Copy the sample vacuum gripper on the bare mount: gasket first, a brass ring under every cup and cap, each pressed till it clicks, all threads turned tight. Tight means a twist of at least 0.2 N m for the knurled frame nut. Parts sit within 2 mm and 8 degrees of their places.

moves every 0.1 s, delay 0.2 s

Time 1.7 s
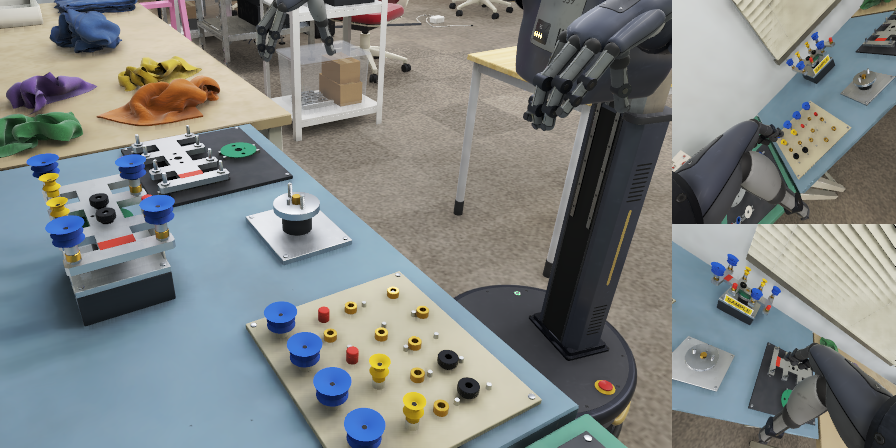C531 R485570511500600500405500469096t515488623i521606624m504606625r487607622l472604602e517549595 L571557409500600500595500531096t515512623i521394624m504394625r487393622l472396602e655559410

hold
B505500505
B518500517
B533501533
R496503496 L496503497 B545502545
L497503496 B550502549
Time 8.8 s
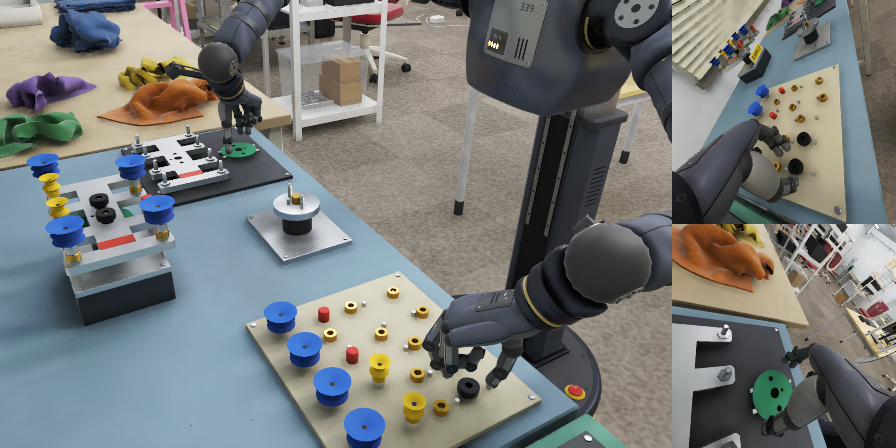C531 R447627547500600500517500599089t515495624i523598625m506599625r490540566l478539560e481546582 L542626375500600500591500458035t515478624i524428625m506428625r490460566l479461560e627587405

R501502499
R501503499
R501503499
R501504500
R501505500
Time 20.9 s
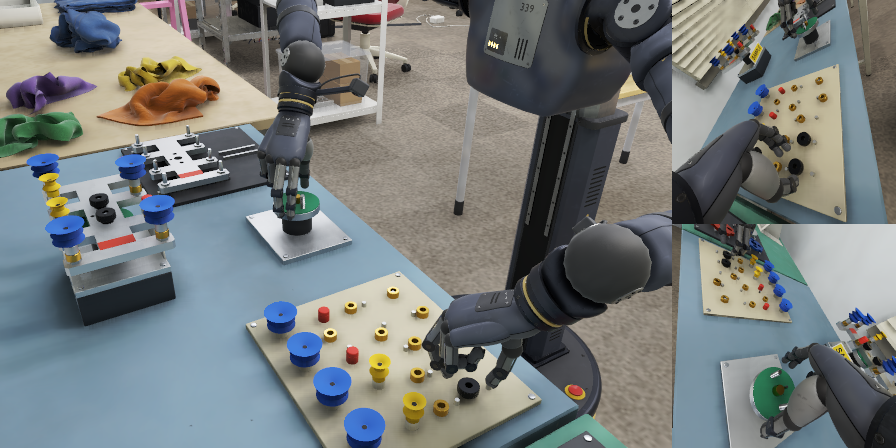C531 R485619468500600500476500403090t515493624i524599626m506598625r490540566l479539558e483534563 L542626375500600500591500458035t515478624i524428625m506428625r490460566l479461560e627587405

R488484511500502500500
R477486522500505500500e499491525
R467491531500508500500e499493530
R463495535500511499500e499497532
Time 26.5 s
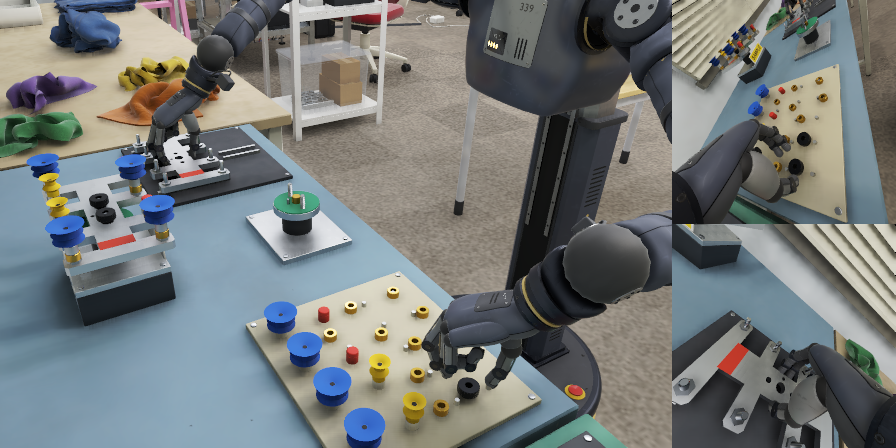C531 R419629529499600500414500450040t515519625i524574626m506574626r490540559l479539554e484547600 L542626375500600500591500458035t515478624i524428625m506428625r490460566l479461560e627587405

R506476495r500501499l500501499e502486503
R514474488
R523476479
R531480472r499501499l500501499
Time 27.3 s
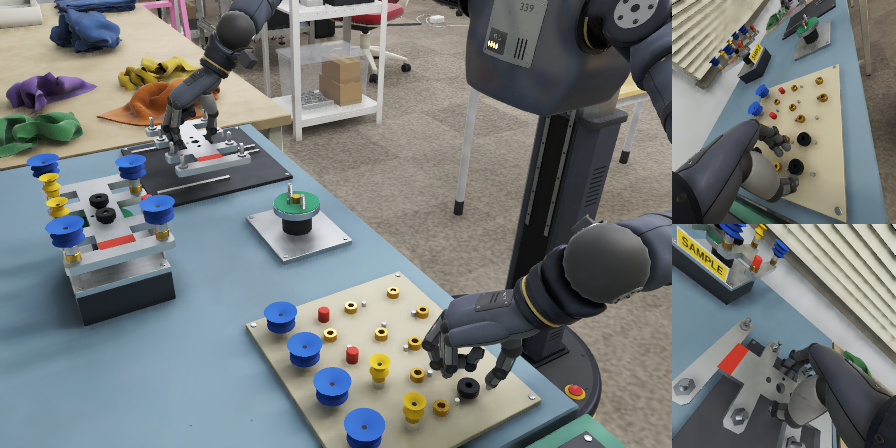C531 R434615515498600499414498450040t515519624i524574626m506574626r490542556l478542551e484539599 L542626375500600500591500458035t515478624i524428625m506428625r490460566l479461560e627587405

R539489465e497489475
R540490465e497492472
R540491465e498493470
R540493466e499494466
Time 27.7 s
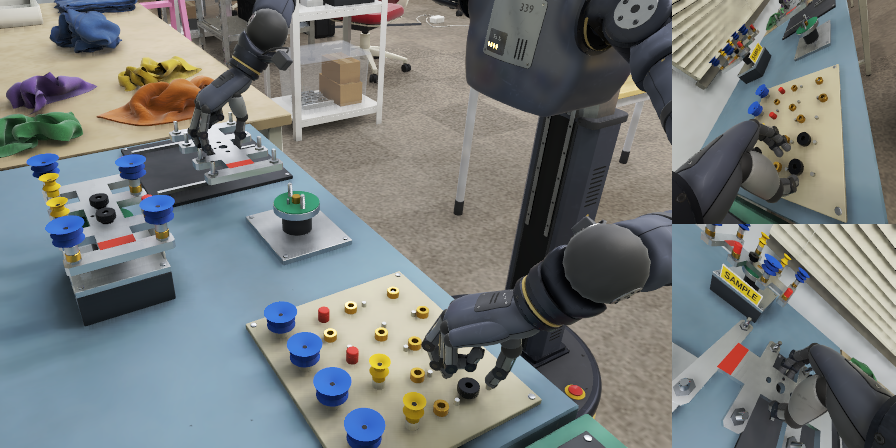C531 R451611500498600499414498450040t515519624i524574626m506574626r490542556l478542551e483535590 L542626375500600500591500458035t515478624i524428625m506428625r490460566l479461560e627587405

R539493466e500495465
R538494466e501497465
R536496469e503497465
R533497472e504498468
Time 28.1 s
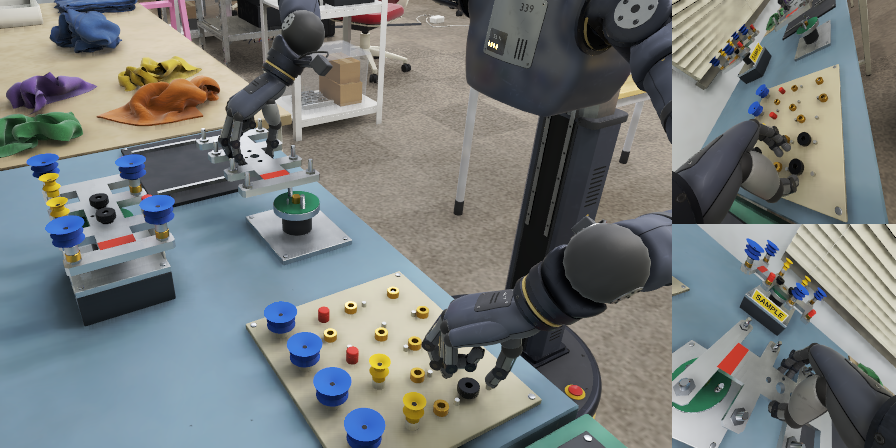C531 R468608485498600499414498450040t515519624i524574626m506574626r490542556l478542551e482533576 L542625375500600500591500458035t515478624i524428625m506428625r490460566l479461560e627587405

R528497476e505498471
R523498480e505499476
R517500486e504501482
R512503491e503502487
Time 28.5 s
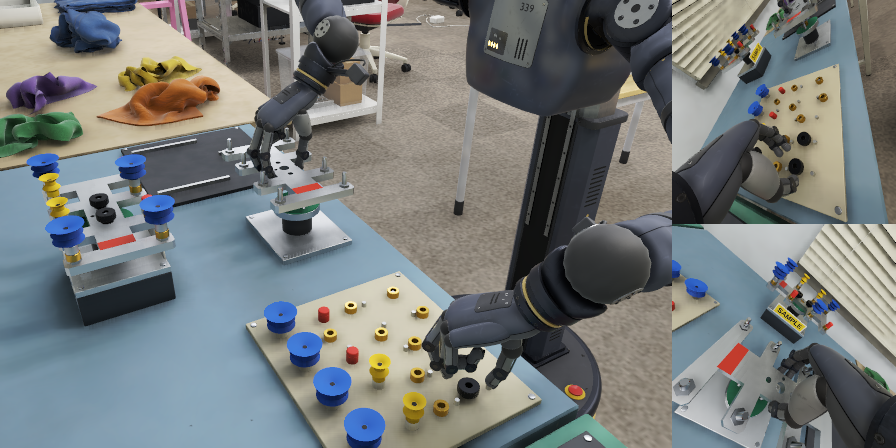C531 R481608473499600499414498450040t515519624i524574626m506574626r490542556l478542551e484533561 L542626375500600500591500458035t515478624i524428625m506428625r490460566l479461560e627587405

R507503495499500500500e502502492
hold
R501498500
hold
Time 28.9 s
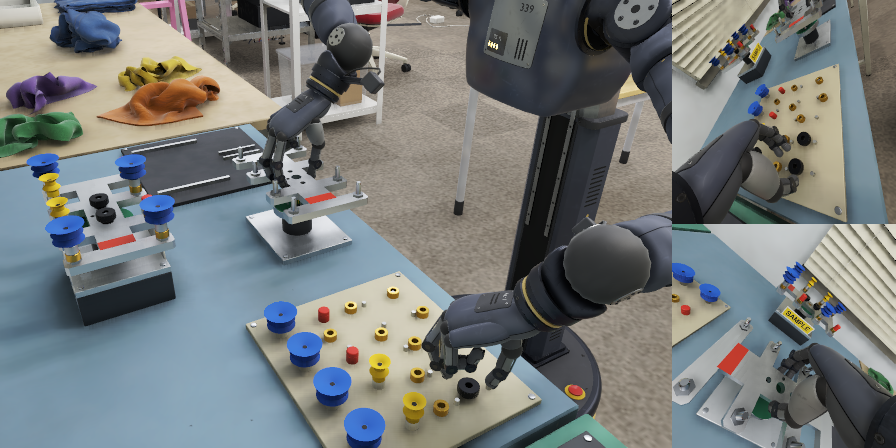C531 R485610469499600499413498450040t515519624i524574626m506574626r490542556l478542551e485534555 L542626375500600500591500458035t515478624i524428625m506428625r490460566l479461560e627587405

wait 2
R500499501501500500500
R499501501
R499503500502500499500
R500504500
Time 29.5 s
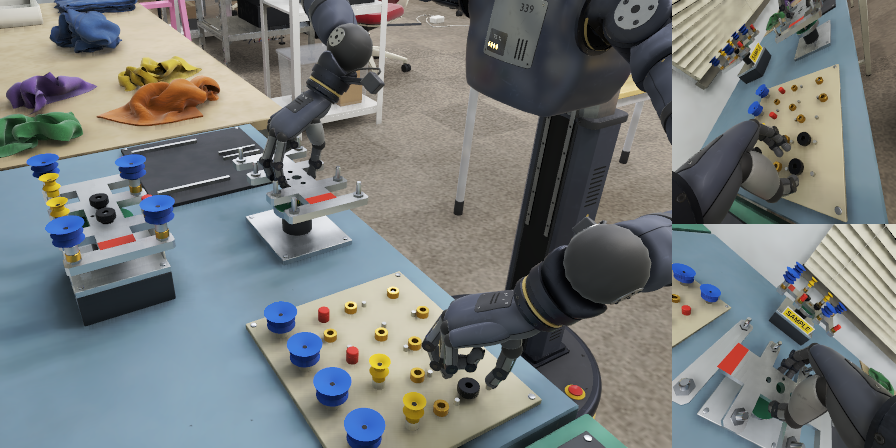C531 R485610469499600499414499450040t515519624i524574626m506574626r490542556l478542551e485534555 L542626375500600500591500458035t515478624i524428625m506428625r490460566l479461560e627587405

R500504500
R500503501
R500502501
R501503500
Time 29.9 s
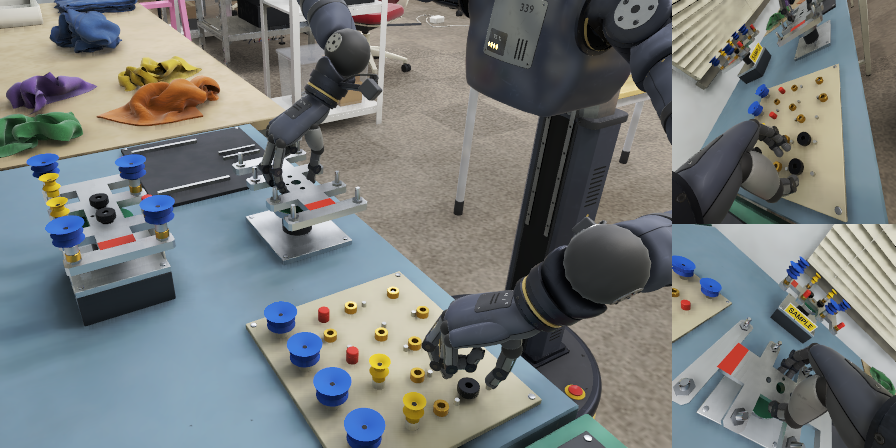C531 R485612469500600501414500450040t515519624i524574626m506574626r490542556l478542551e485535554 L542626375500600500591500458035t515478624i524428625m506428625r490460566l479461560e627587405

R501503500
R501503500
R500503500
R500503500
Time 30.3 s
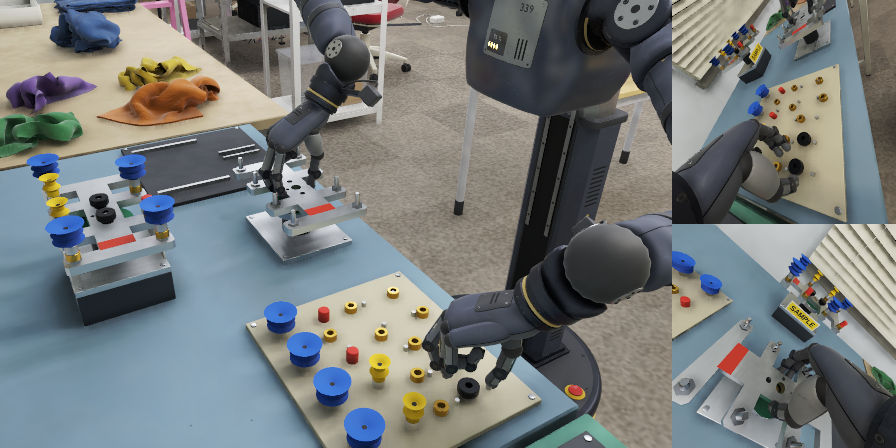C531 R485614469500600501414500450040t515519624i524574626m506574626r490542556l478542551e485536553 L542626375500600500591500458035t515478624i524428625m506428625r490460566l479461560e627587405

R501503501
R501503501
R501502500
R500500500
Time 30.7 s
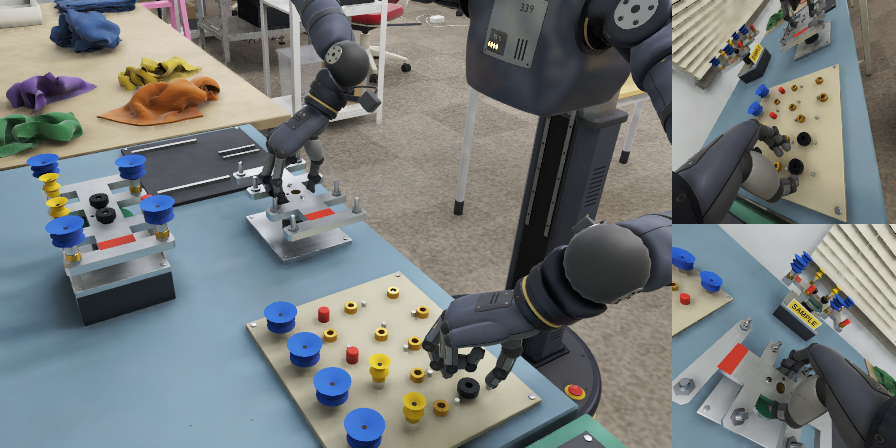C531 R485617469500600501414500450040t515519624i524574626m506574626r490542556l478542551e485538553 L542626375500600500591500458035t515478624i524428625m506428625r490460566l479461560e627587405

hold
hold
hold
hold
hold
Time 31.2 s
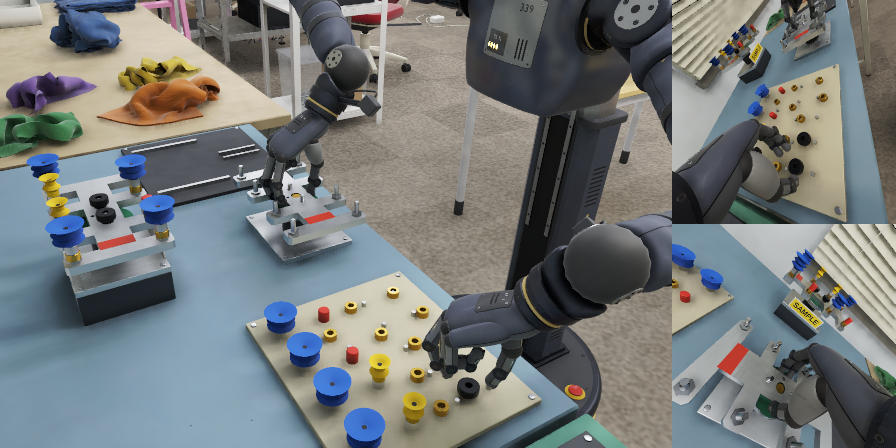C531 R485618469500600501414500450040t515519624i524574626m506574626r490542556l478542551e485539553 L542626375500600500591500458035t515478624i524428625m506428625r490460566l479461560e627587405

R501497501
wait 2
L501507501
L502515501
L502517501
L501513501
hold
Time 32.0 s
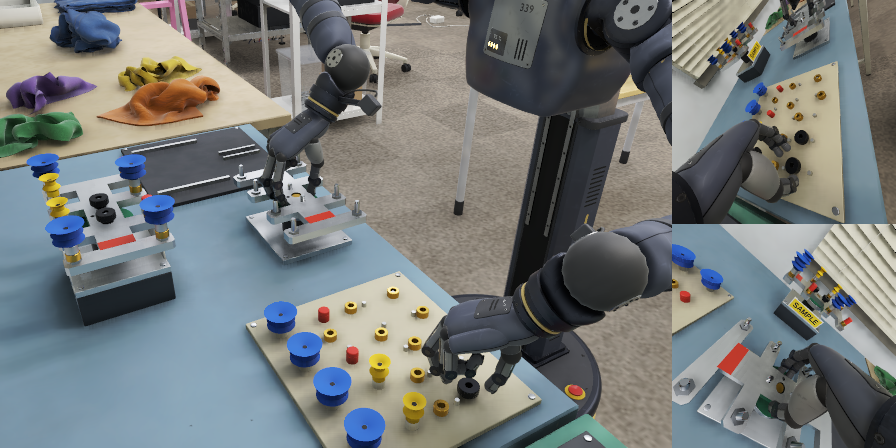C531 R485618469500600501414500450040t515519624i524574626m506574626r490542556l478542551e485538553 L543629375500600500591500458035t515478624i524428625m506428625r490460566l479461560e628588406

L501502501
hold
hold
Lt500495500i500504500m501505500
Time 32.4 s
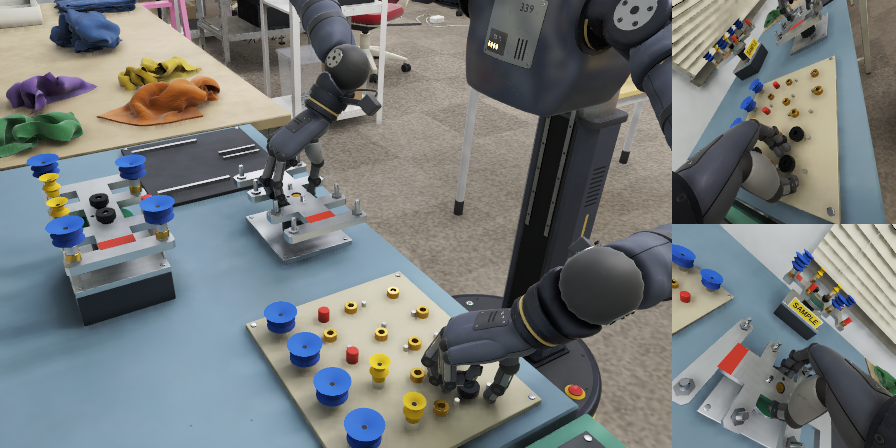C531 R485618469500600501414500450040t515519624i524574626m506574626r490542556l478542551e485538553 L543632375500600500591500458035t515478624i524428625m506428625r490460566l479461560e628590407

hold
Li500504500m500505500
Lt500495500i500504500m500505500
Lt500495500i500504500m500505500
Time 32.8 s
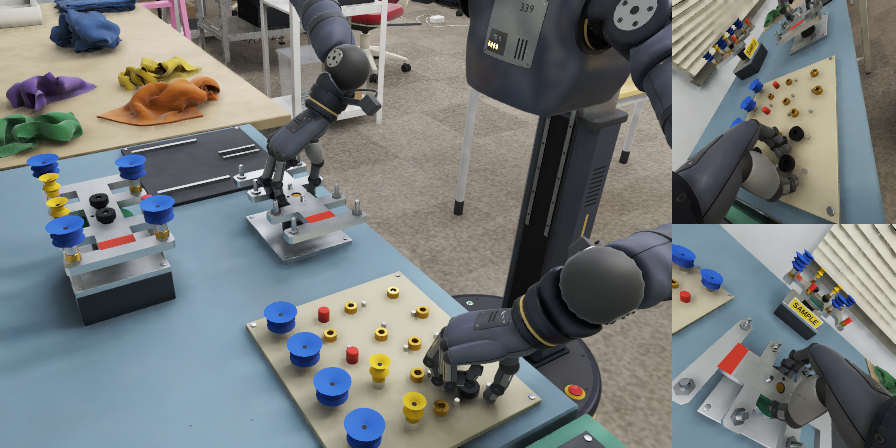C531 R485618469500600501414500450040t515519624i524574626m506574626r490542556l478542551e485538553 L543632375500600500591500458031t515477624i524431625m507432625r490460566l479461560e628590407

Lt500495500i500504500m500505500
Lt500494500i500504500m500505500
Lt500493499i500504500m500501499
Lt500498499i500505500m500500499
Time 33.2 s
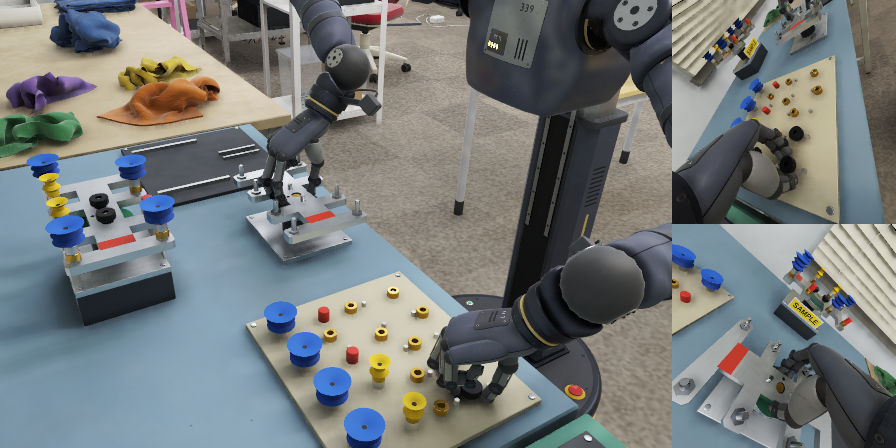C531 R485618469500600501414500450040t515519624i524574626m506574626r490542556l478542551e485538553 L543632375500600500591500458024t515475625i524435625m507437626r490460566l479461560e628589407

Li500505500
Lt501493498i500501499m500504499
Lt501486497i499502498m499506498r500500498l500500498
Lt502481496i499504498m499507498r500500497l500500497
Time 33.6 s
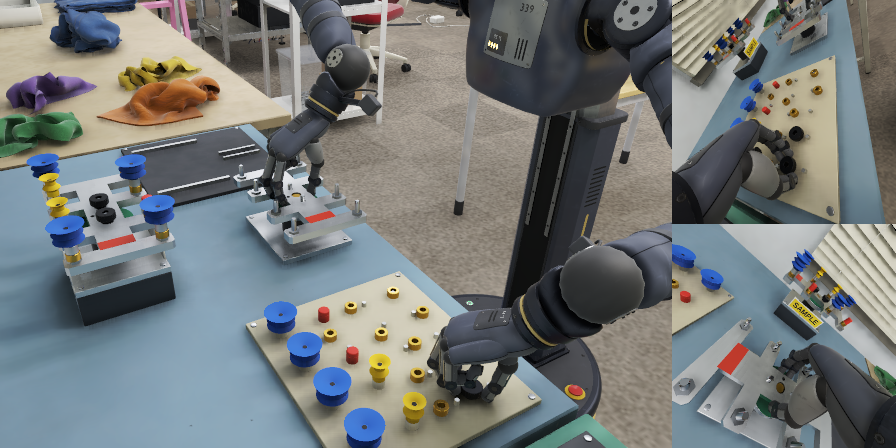C531 R485618469500600501414500450040t515519624i524574626m506574626r490542556l478542551e485538553 L543632375500600500591500458022t515475625i524439626m507438625r490460566l479461560e628589407

Li499506499
Li499506498m500507497r500500497l501500497
Li499507498m500508497r500500497
Lt501485496l501499498
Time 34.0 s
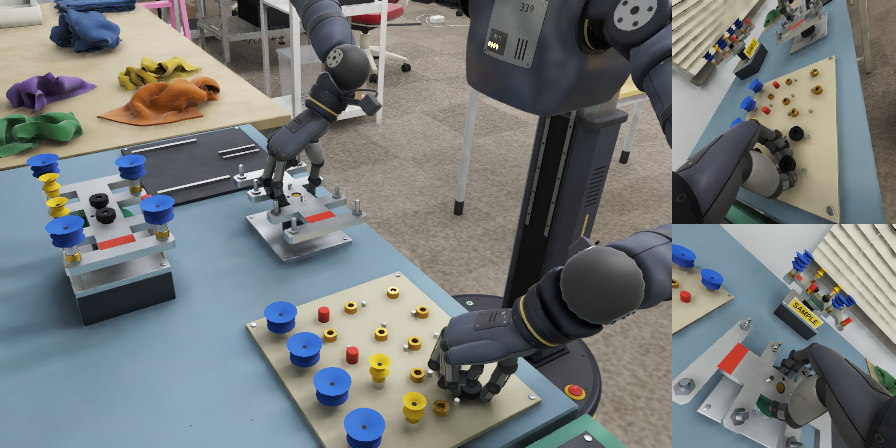C531 R485618469500600501414500450040t515519624i524574626m506574626r490542556l478542551e485538553 L543632375500600500591500458018t515472624i524438625m506439625r490460564l479461557e628589407

Lr500499497l500500498
hold
R500499500t502519496i499490498m500490497r500501500 L500500501r500499497l500500498
Rt500501500i500499500m500499500r500500499 L500499501
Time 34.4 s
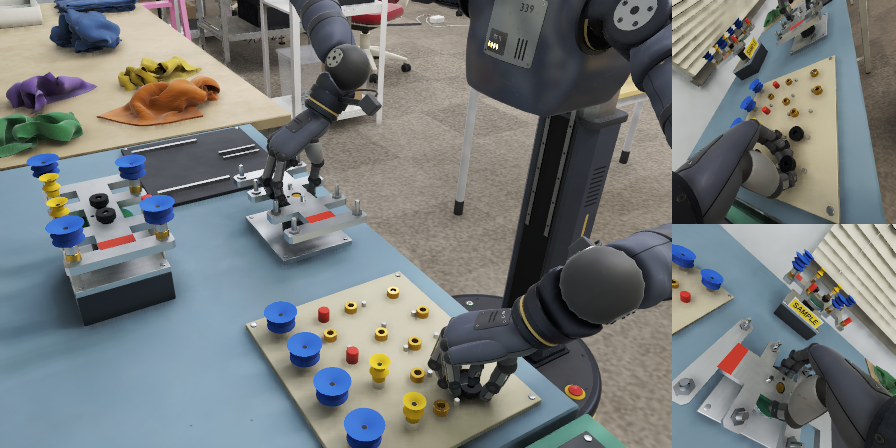C531 R485618469500600501414500450040t515519624i524574626m506574626r490542556l478542551e485538553 L543632375500600500591500458018t515472624i524439625m506439625r490460560l479460554e628589407

Rt500499500i500502500m500501500r500499500 L500496500
R501497501t500498500i500503500m500503500r500499500 L500493500r500499498l500499499
Rt500498500i500504500m500504500 L499488502
R500499501t500493500i500507500m500508500r500500502l500499501 L497483505500499500500
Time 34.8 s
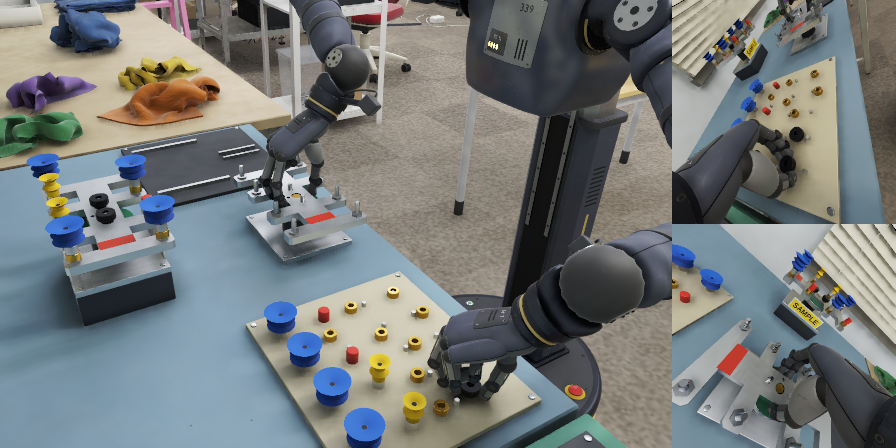C531 R485618469500600501414500450044t515516625i524576626m506575626r490541556l478542551e485538553 L543631375500600500591500458018t514472624i524439625m506439625r490459557l479460552e628589406

R500499500t500493500r500499503l501497503 L491480514500497500500t502485496r500498499l500499499
R500497500r500499507l500499504 L482481528500494500500
R500493501t500499500l500499503 L476483538500491500500
R500489501l500501504 L474485543500489500500
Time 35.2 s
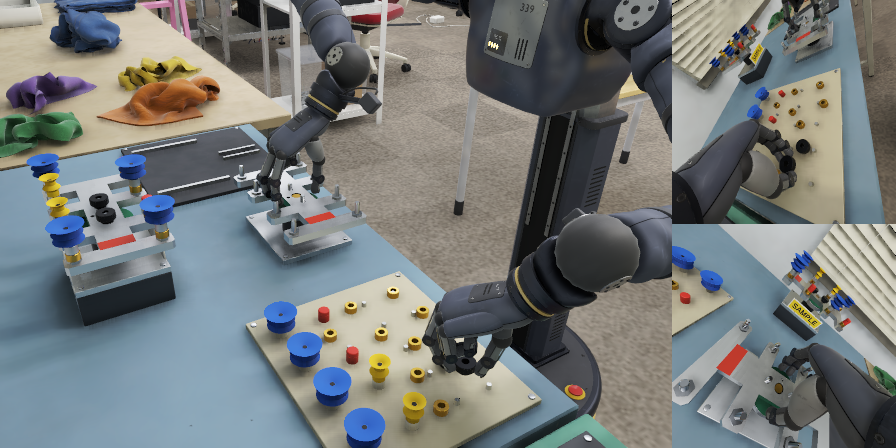C531 R485617469500600501414500450058t515510625i524582626m506583626r490540559l478540553e485538553 L540624380500600500592500461018t514472624i524439625m506439625r490457556l478459551e628588406

R499483503r500500502 L472487545500488500500
R497475507r500500502l501500502 L472488545500487500500
R490472518r500500502l500500501 L472488545501486501500
R483475533r500500502 L472488546501486501500
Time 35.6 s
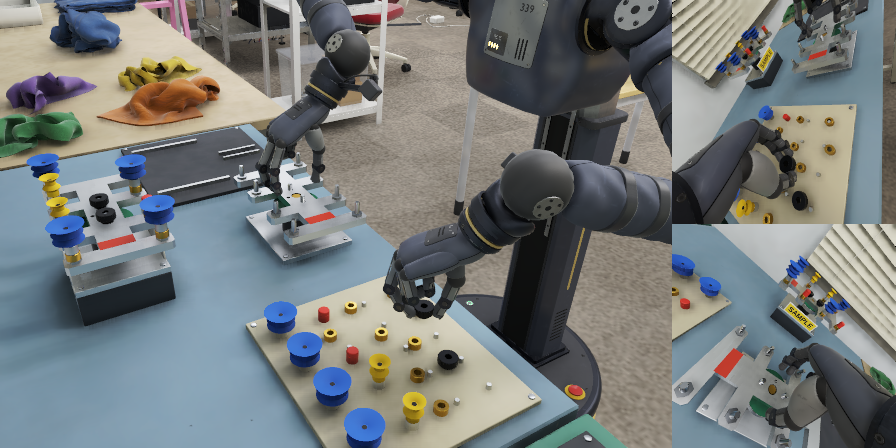C531 R485611470500600501414500450059t515510625i524583626m506584626r490540564l478541557e485535554 L529618398501600500597499477018t515472624i524439625m506439625r490457556l478458551e626590407

R478479543l500499501 L472489546500485500500
R476482547 L471489546500485500500
R475485547e501493555 L471491546500485500500
R475487547l501500501e505495554 L472493545500485500500
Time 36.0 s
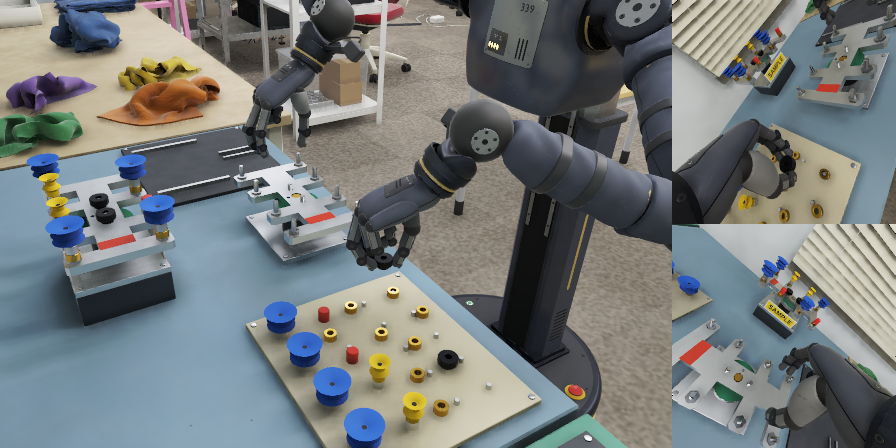C531 R477600484499600501414500450059t515510625i524583626m506584626r490540566l478540559e483529570 L517613418500600500600500498018t515472624i524439625m506439625r490457556l478458551e616594409

R475488547500500500500l501500501e508499554 L472494545500485500500
R476489548e511503553 L472495546500485500500
R475491549e514505552 L471496546500485500500
R475492548 L471497546500486500500
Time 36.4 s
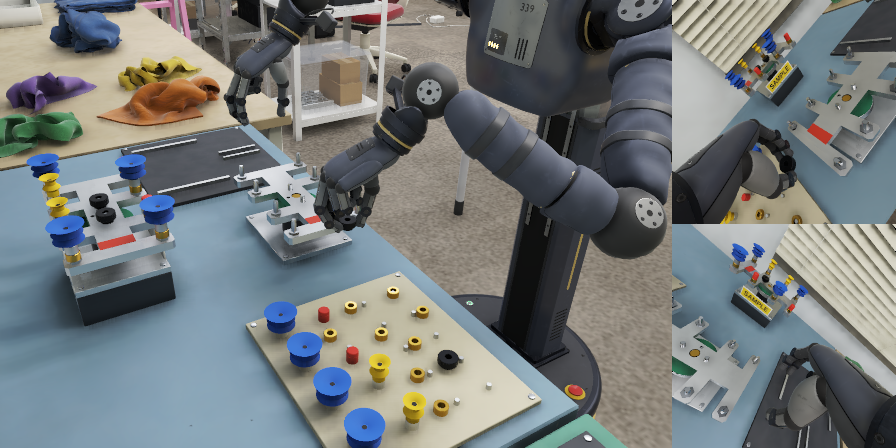C531 R467595505499600500414500450059t515510625i524583626m506584626r490540566l479539560e485527594 L505610438500600500598500521018t515472624i524439625m506439625r490457556l478458551e598599416

R475493548 L472497545500487500500
R475493548500500500500 L472497545500489500500
R477494545 L474497542500490500500m500509496e462487525
R479495539 L477498537500492500500e468479514
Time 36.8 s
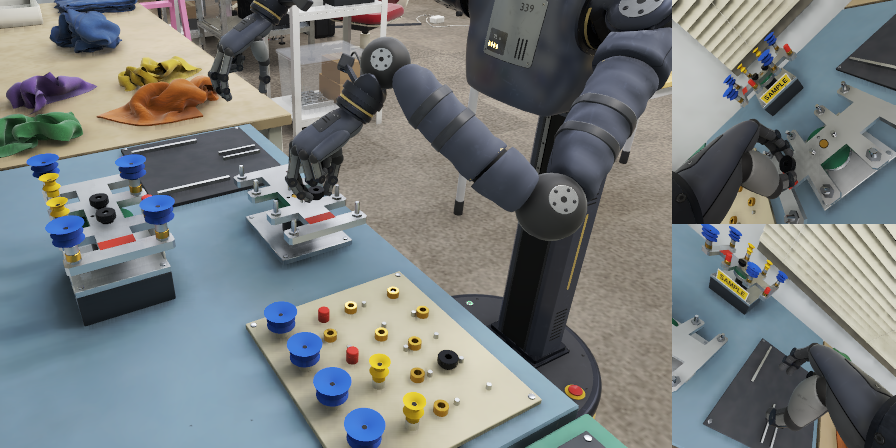C531 R456591526500600500414500450059t515510625i524583626m506584626r490540566l479539560e493531615 L492609458500600500591500541018t515472624i524439625m506439625r490457556l478458551e577601429

R484496530 L483502527500495500500e476479507
R488497522 L489506518500497500500e486485502
R493498513 L494505510e493490499
R497499505500500500500
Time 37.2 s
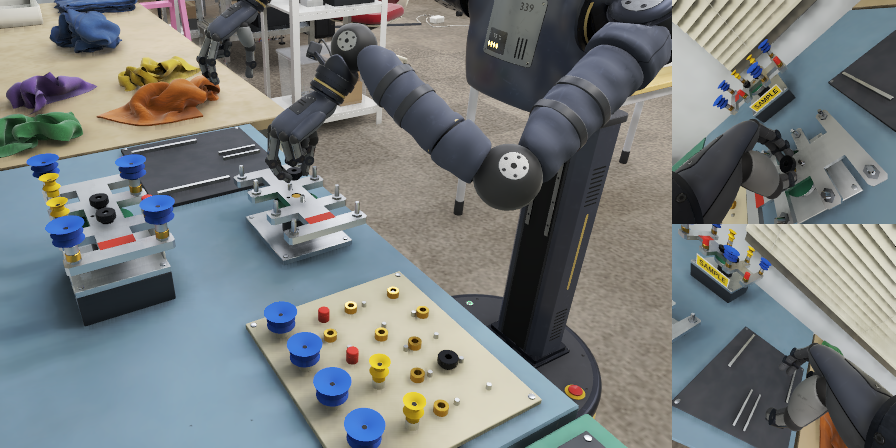C531 R448590542500600500414500449059t515510625i524583626m506584626r490540566l479539560e500536628 L483609473500600500587500550018t515472624i524439625m506439625r490457556l478458551e563594437

hold
hold
R501500500
hold
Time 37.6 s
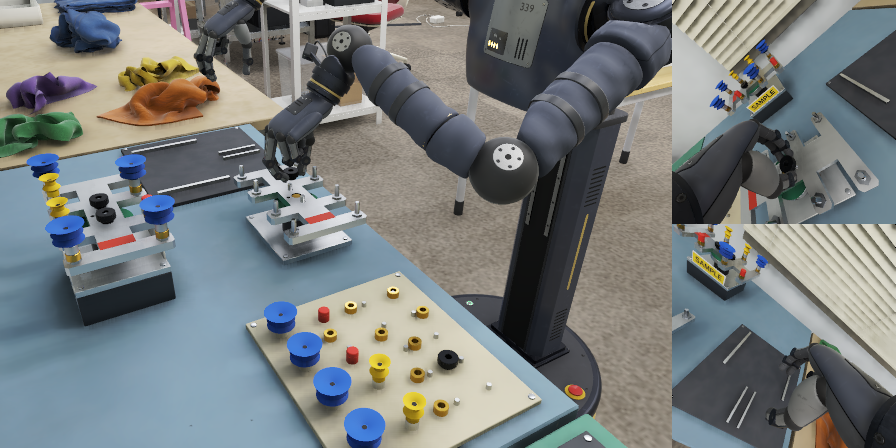C531 R446589544500600500414500449059t515510625i524583626m506584626r490540566l479539560e502538630 L482610474500600500586500551018t515472624i524439625m506439625r490457556l478458551e561591437

hold
hold
L500501499
L499503498
L498504498
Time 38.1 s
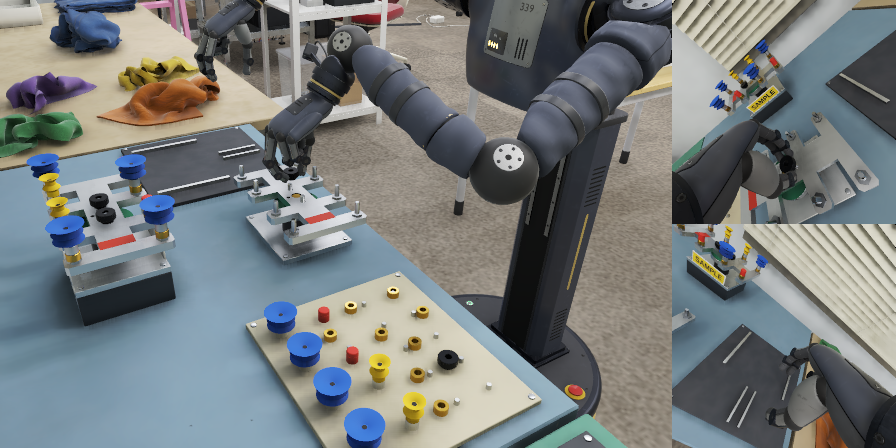C531 R447589544500600500414500449059t515510625i524583626m506584626r490540566l479539560e502538630 L482610474500600500586500550018t515472624i524439625m506439625r490457556l478458551e561591437

L499505498i498507498
L500505499
L501504500
L501504500
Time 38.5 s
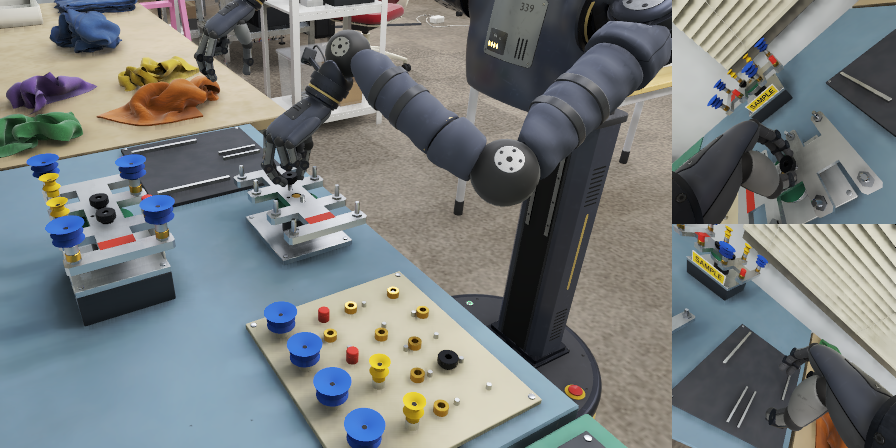C531 R447589544500600500414500449059t515510625i524583626m506584626r490540566l479539560e502538630 L482612473500600500586500550018t515472624i524439625m506439625r490457556l478458551e562592437

L500505500
L500504500
hold
hold
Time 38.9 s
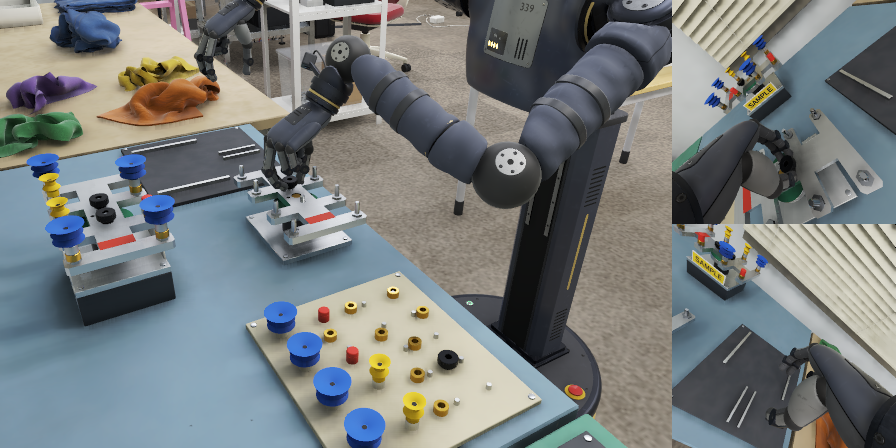C531 R447589544500600500414500449059t515510625i524583626m506584626r490540566l479539560e502538630 L482614474500600500586500550018t515472625i524439625m506439625r490457556l478458551e562593437

L501501500t500491498i499505499m500505498
L501501501t500499500i500501500m500501500
L501501502t500501500i500499500m500499500
L501501505t500502500i500498500m500498500
L501501512
L500500517
L494500510t500499500m500504499
